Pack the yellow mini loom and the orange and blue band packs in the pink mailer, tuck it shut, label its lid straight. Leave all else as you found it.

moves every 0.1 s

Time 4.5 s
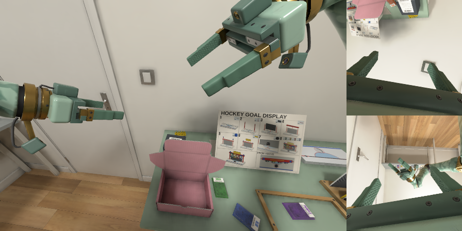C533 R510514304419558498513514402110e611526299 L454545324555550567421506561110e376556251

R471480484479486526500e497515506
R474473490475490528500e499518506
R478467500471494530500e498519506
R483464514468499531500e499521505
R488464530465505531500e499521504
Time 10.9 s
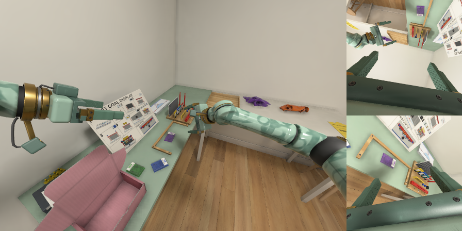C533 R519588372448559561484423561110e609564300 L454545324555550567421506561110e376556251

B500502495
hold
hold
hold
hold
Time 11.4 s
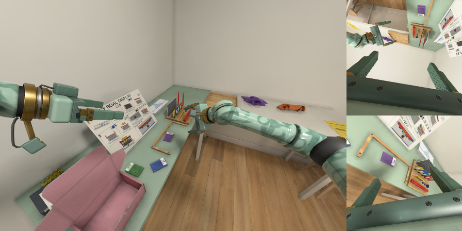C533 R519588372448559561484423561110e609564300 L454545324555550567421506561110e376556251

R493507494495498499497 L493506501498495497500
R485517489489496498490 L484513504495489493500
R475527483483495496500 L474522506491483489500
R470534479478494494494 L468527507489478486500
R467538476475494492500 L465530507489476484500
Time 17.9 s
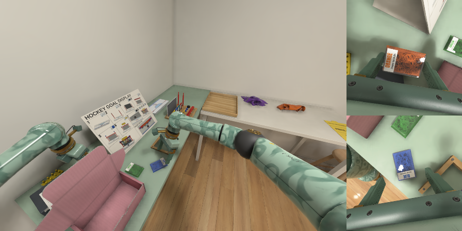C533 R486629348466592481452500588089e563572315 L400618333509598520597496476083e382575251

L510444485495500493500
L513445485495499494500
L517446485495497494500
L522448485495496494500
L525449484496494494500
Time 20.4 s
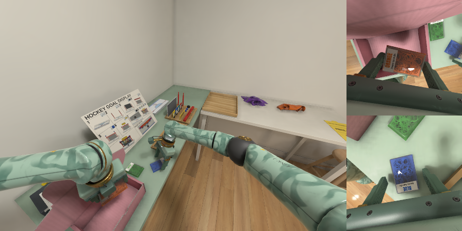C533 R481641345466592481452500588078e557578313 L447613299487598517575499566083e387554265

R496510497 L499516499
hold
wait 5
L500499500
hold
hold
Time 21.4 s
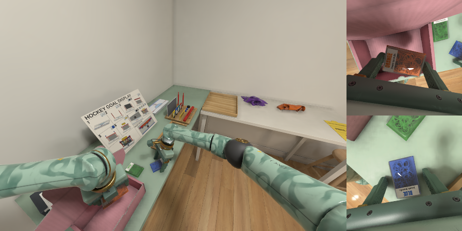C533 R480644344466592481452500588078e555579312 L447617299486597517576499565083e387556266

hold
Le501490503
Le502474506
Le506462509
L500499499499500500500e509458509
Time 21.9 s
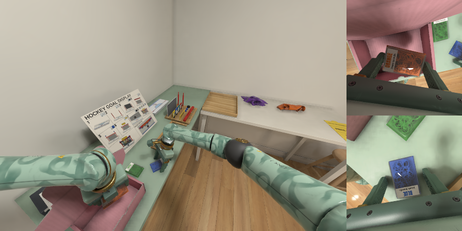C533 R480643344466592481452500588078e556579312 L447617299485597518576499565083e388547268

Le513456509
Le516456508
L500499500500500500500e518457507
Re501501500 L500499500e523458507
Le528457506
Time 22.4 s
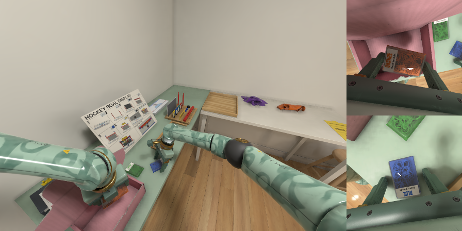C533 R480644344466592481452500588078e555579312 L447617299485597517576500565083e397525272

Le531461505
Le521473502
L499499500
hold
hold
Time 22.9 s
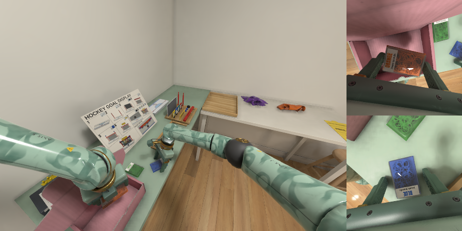C533 R480643344466592481452500588078e556579312 L446617299486597517576500565083e405513273

hold
L501507499501496501500e500510505
L501515498501493501500e497520508
L500527498501489501500e496534513
L499537498502488502500e496546513
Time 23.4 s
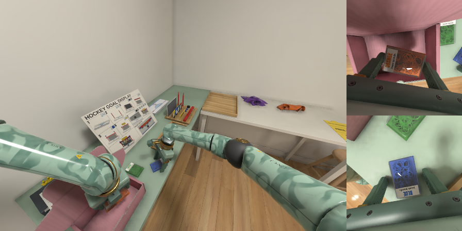C533 R480644344466592481452500588078e555579312 L446625299482597516567500574083e404521276

L497545499502491501500e489558508
L496546501e484564500
L496538501e485555495
L498525501e491538494
R500500499 L500511500e496519496
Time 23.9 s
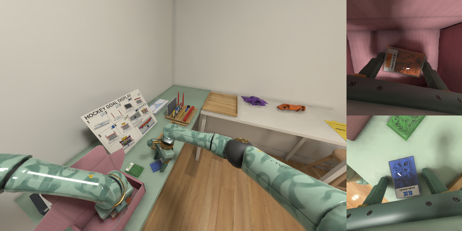C533 R480643344466592481452500588078e556579312 L445643299480597516563500577083e399548277

L500503500500500500500e498507498
R499499500
hold
hold
R500499499500500501472 L500500499500500501513
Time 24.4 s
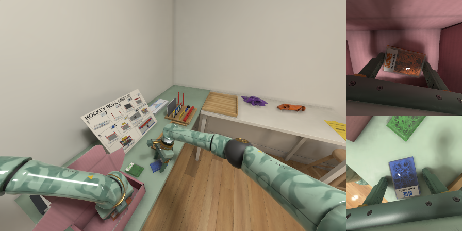C533 R480643344466592482452500588078e556579312 L445644299480597516563500577083e398550276

hold
R501500500
L500500500
hold
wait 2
L501489499e495498497
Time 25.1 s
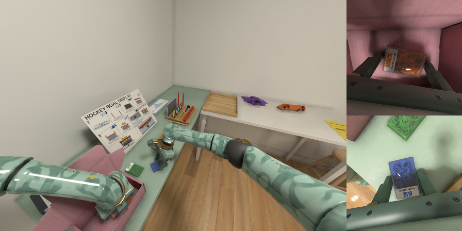C533 R480643344465592481452500588053e556579312 L445644299480597516563500577096e399550276

L503476498e492493495
L505461498e493479496
L506450497
L506445497499500501500
L505444497496500502500
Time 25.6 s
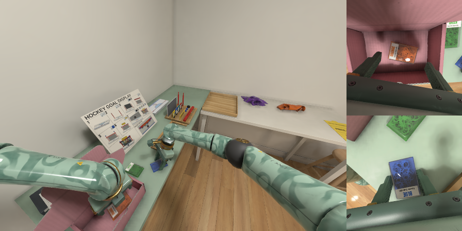C533 R480643344465592481452500588053e556579312 L447623298480597516563500577096e396537274

L504444497493499503500
L503443498492499504503
L500443499491500505500
L498443500491502505500e510462490
L496444502491503505500
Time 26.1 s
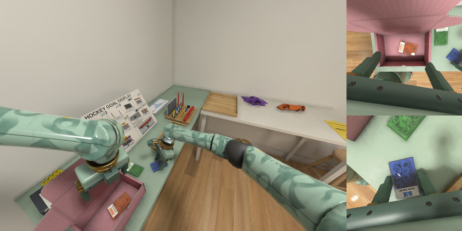C533 R480643344465592481452500588053e556579312 L448594297473596504563515576099e400515271

L493445504491504505500
L487445507491506505500
R500498499 L481449510492508504505
R500489499 L471457514493509503500e494488486
R499477499501501500500 L461466518494510503505
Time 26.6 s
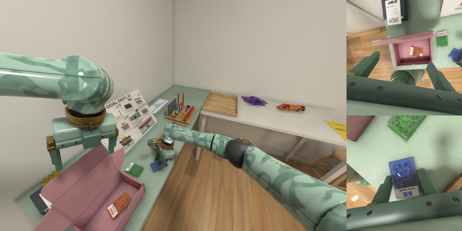C533 R480642344465592482452500588053e557578312 L440568301466594494570530565104e402502263

R497463496504504505500 L453480520497511502500
R494455490507508510500 L449493520499510501500
R491457478508513512500 L448506518501508500500
R486464467506516512500 L448514517502505500503
R481472459504518510500 L449520516503503500500e472534491
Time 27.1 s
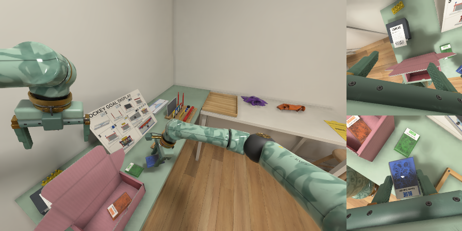C533 R476623336451587499470484594053e572574313 L415565311465594497579531552109e389510257

R478478456501519507500 L450525515503501499500
R475483457499519504500 L452529513504500498500
R472485457497520502500 L453531512505498498500
R469489458496520501500 L455533511505496499500
R467492460494519499500 L457535510505494499500
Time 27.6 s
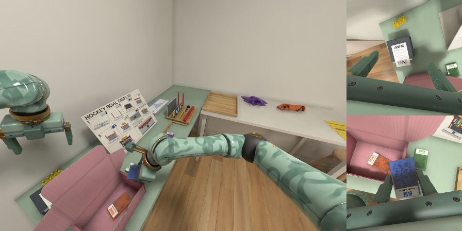C533 R465614316447584515501483599053e564574314 L393578317468595501580526555109e378527251

R465497462492519497500 L458538509506492498500
R465501464490519494500 L459540509507489497500
R473505472489515493500 L461541508507487497500
R483507481489510493500 L463542507507485498500
R493505492493505496500 L467544507507482498500
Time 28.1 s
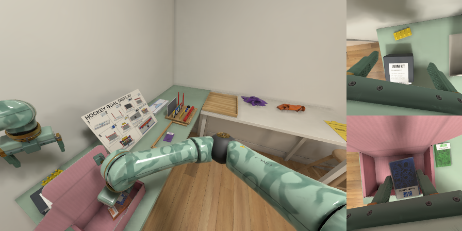C533 R449615298462591514531498595053e539572312 L370600322472596505567515572109e374540248

L469546506507479497500
L472548505507475496500
L475547504508472497500
L482540503507476498500
L488529502505482498500
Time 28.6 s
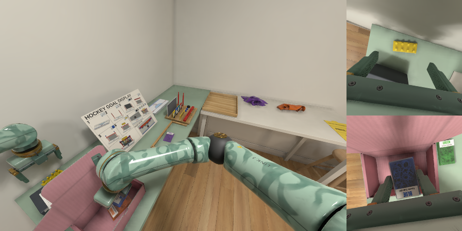C533 R448616297463592513533500595053e537572311 L356623324476597505531503595109e376551252

L495515501503490499500
hold
hold
hold
hold
L500500500
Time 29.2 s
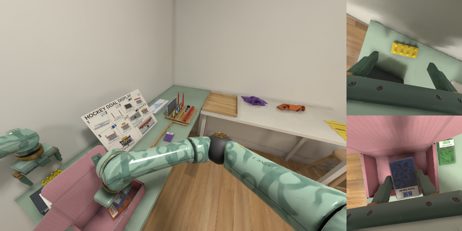C533 R448616297463592513533500595053e537572311 L355627325476597506523500597109e377553253

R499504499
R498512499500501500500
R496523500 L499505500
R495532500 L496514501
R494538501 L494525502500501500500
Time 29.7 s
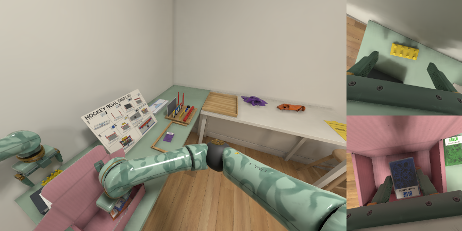C533 R446626298463592513534500594053e536577309 L354631325476597506523500597109e378555254

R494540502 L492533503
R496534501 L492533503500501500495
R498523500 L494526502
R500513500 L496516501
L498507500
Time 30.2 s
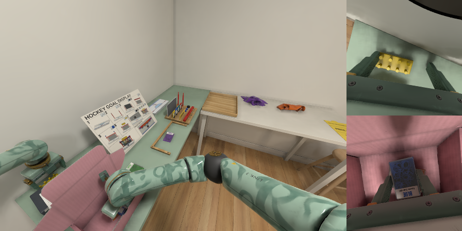C533 R444640299463592513534500594053e535585305 L350643327476597505524501597104e383563260

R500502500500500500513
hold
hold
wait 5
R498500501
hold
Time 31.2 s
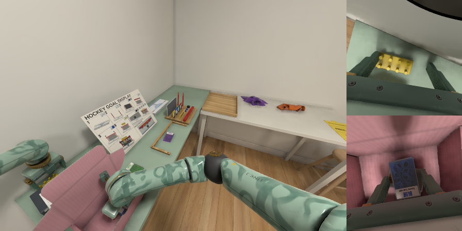C533 R444640298463592513534500594066e535585304 L350643327476597504524502597104e384564260

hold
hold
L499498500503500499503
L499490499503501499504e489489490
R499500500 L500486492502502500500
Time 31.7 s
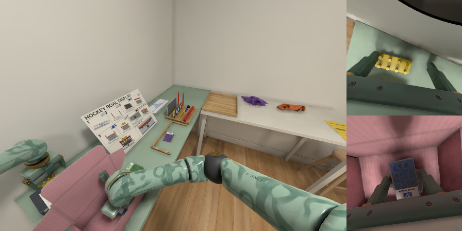C533 R444640298463592513533500594066e536585304 L351641326477597505525501597108e382562258

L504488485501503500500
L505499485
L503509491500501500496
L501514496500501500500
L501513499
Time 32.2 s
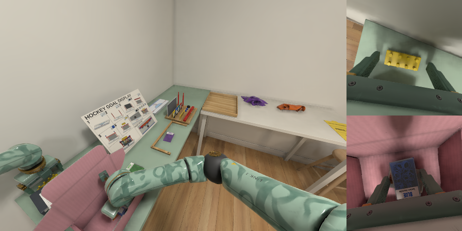C533 R444640298463592513534500594066e536585304 L352642321476597507528500596104e378560252

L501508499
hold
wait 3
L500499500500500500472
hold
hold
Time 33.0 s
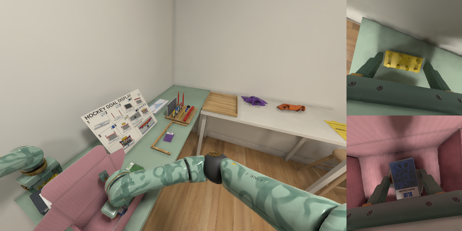C533 R444640298463592513534500594066e536585304 L352644321477597507528500596079e378561253

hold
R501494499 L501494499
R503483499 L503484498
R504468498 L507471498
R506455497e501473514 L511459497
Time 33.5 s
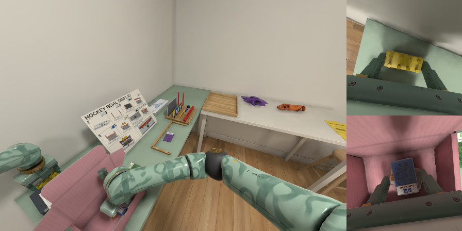C533 R445633298463592513534500594066e536582306 L353638320476597507528500596079e376558250

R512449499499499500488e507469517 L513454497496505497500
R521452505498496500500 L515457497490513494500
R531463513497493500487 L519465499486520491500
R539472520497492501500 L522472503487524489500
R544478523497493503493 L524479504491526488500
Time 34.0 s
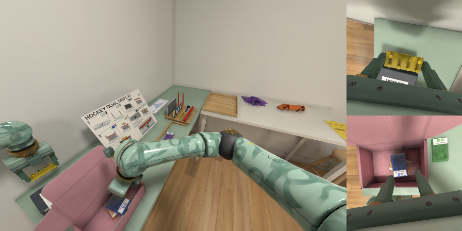C533 R457612302461592507526503597045e549570315 L362619320488599496551509585079e376550252

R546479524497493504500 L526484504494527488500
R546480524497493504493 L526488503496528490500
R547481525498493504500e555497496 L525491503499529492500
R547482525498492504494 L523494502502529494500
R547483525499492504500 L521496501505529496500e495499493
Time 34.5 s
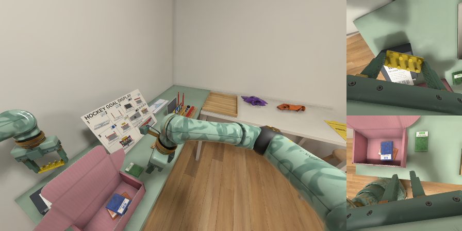C533 R481602315454589498513508599025e577567314 L374613322501600494588502548079e377549254

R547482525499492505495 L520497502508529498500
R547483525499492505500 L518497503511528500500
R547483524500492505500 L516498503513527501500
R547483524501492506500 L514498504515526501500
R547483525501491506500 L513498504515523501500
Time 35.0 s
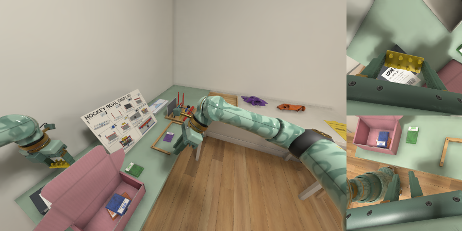C533 R505593328446584491498509600020e600564306 L384612324502599512600498499079e373551246

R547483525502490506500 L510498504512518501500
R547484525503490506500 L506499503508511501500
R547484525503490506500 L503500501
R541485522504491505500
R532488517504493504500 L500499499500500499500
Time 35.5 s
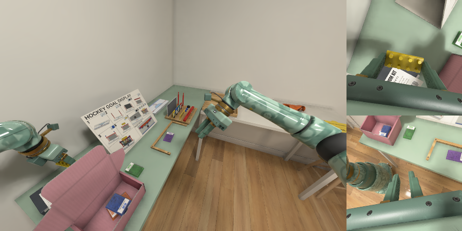C533 R527585340439578485481504598020e611560299 L387611325504597524598501481079e371552241

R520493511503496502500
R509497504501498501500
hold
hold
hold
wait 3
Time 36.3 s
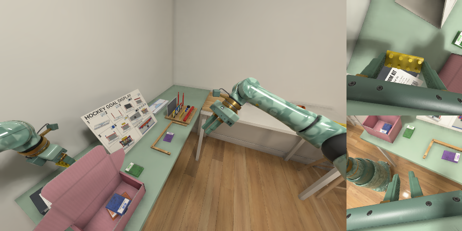C533 R534582344437576484476500597020e612559298 L386611325505597524598500481079e371552241

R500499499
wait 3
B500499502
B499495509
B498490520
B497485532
